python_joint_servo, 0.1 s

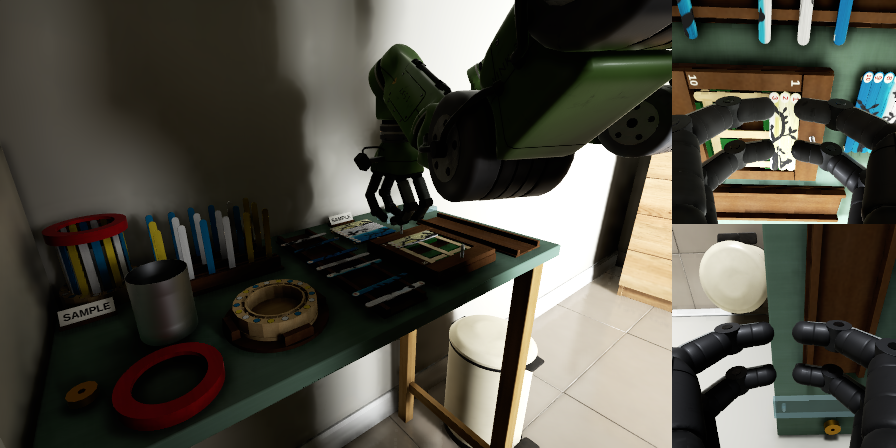R joints 8 -14 52 74 121 147 22, 466 -248 70, 0 1 -100, -2 100 1, 12, tips 18 -14 131, 18 14 130, -18 14 131, -18 -14 130. L joints -25 -11 49 74 59 -147 -94, 440 26 70, 0 -1 -100, 100 3 0, 12, tips 18 14 131, 18 -14 130, -18 -15 131, -18 14 130. Torso joints 709. Base. Camera -18 440 280, 81 -50 -33, -54 -84 -4
right.servo_j([0.131, -0.244, 0.910, 1.288, 2.114, 2.561, 0.387])
right.gripper.move(0.012)
right.move_thumb(0.018, -0.014, 0.131)
right.move_index(0.018, 0.014, 0.130)
right.move_middle(-0.018, 0.014, 0.131)
right.move_ring(-0.018, -0.014, 0.130)
left.servo_j([-0.441, -0.193, 0.862, 1.288, 1.037, -2.558, -1.643])
left.gripper.move(0.012)
left.move_thumb(0.018, 0.014, 0.131)
left.move_index(0.018, -0.014, 0.130)
left.move_middle(-0.018, -0.015, 0.131)
left.move_ring(-0.018, 0.014, 0.130)
torso.move(0.709)
base.move(0.000, 0.000, 0.000)

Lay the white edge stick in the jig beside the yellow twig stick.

right.move_thumb(0.018, -0.014, 0.130)
right.move_index(0.018, 0.013, 0.130)
right.move_middle(-0.018, 0.014, 0.130)
left.servo_j([-0.311, -0.234, 0.854, 1.340, 1.039, -2.576, -1.769])
left.gripper.move(0.013)
left.move_index(0.018, -0.014, 0.131)
left.move_middle(-0.018, -0.014, 0.131)
